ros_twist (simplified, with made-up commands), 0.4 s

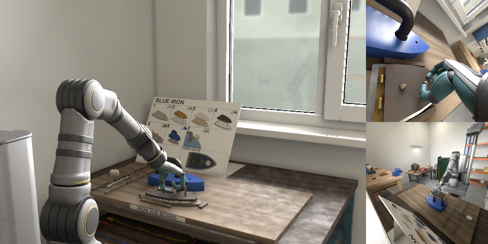R 478 -44 38, -1 1 -100, 60 -80 -2, 9, tips 14 24 91, 15 54 91, 5 37 62. Base. Camera -578 -574 498, 89 42 -19, 42 -91 -1

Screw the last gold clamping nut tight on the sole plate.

twist: {linear: {x: 0.000, y: 0.002, z: -0.001}, angular: {x: 0.00, y: 0.00, z: 1.12}}
gripper: {position: 0.009}
thumb: {thumb_x: 0.000, thumb_y: 0.000, thumb_z: 0.000}
index: {index_x: 0.000, index_y: 0.000, index_z: 0.000}
middle: {middle_x: 0.000, middle_y: 0.000, middle_z: 0.000}
cmd_vel: {linear: {x: 0.000, y: 0.000}, angular: {z: 0.000}}
